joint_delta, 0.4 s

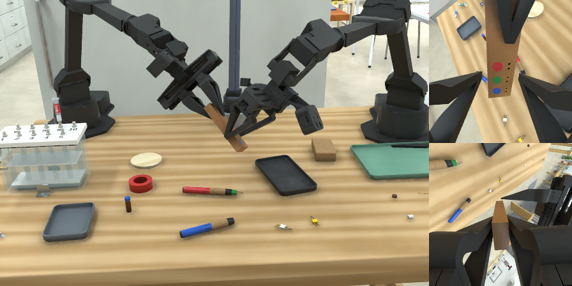R joints 49 21 80 9 27 49, 453 8 200, 46 64 -62, -9 73 68, 15. L joints 35 35 56 32 71 90, 482 51 172, -3 -60 -80, -88 40 -26, 52. Camera 1312 124 530, -90 -13 -41, -13 99 -3

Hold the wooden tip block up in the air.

R500500500500500500490 L487457528393544418500
